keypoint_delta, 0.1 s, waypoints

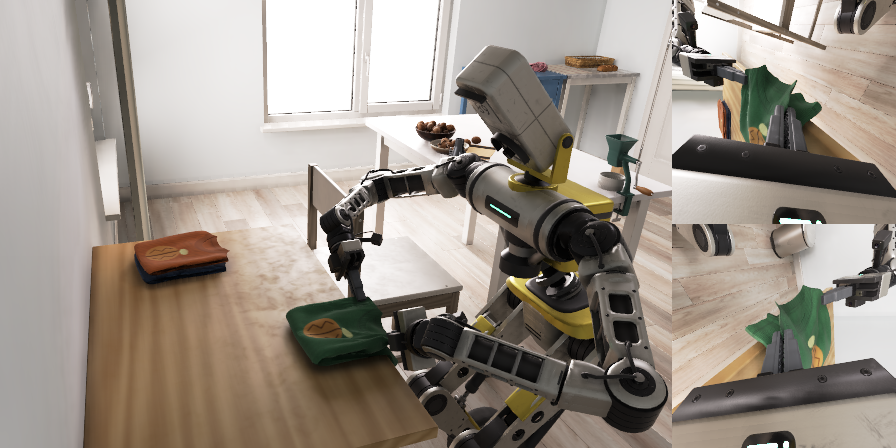R 76 677 1119, 29 56 -78, 18 -83 -53, 4. L 139 676 961, -29 56 78, 20 83 -52, 4. Base. Camera 710, 1 41 91, 100 -3 0

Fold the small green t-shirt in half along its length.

R500501501501497498500505503 L501502501498495503500503498 B500500500
